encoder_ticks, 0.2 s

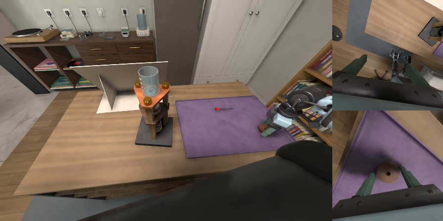R joints 136 98 -123 104 -96 75 -31, 350 -577 23, 0 0 -100, -62 79 0, 72. L joints 157 64 -83 121 -51 115 -113, 329 300 383, 0 0 -100, 0 -100 0, 110. Torso joints 384. Base. Camera 197 -20 502, 62 -17 -76, -26 -97 0
3598,3163,646,3228,955,2905,1698,72,3834,2778,1107,3423,1463,3356,758,110,384,0,0,2048

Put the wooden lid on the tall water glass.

3598,3164,647,3228,955,2906,1698,32,3834,2778,1107,3423,1463,3356,758,110,384,0,0,2048
